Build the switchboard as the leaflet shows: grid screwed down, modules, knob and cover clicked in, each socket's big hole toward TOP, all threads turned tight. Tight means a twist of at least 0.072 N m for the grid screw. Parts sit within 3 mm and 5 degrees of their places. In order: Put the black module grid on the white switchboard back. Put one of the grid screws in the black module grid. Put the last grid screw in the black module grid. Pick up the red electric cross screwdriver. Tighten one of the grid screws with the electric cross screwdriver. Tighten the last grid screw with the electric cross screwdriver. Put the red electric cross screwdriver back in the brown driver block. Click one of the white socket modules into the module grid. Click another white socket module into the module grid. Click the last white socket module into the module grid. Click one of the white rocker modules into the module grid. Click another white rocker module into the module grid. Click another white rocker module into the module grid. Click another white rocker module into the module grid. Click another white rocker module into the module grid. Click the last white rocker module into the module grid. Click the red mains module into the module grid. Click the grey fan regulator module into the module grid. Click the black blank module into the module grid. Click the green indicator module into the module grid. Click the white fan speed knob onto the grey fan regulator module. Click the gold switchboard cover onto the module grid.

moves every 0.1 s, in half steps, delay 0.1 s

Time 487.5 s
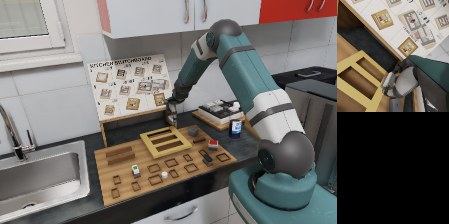C525 R499626504500600502461498592026t515518624i516574625m507544565e536520411

B423500499
B423500499
B424500499
B425500498
B426500498
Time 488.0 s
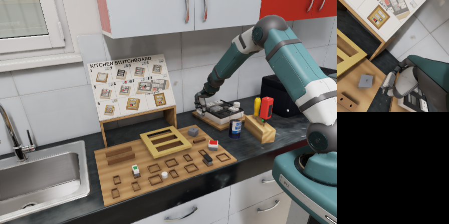C525 R537626520500600502462498592026t515518624i516574625m507544565e574520427

B428500499
B430500499
B433500499
B435500499
B439500499
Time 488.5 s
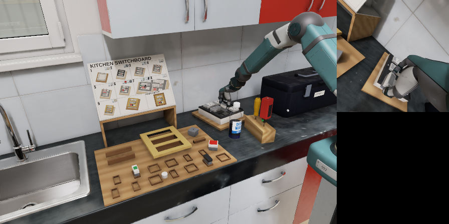C525 R572626534500600502462498593026t515518624i516574625m507544565e609520441

B442500499
B447500499
B451500499
B455500499
B460500499
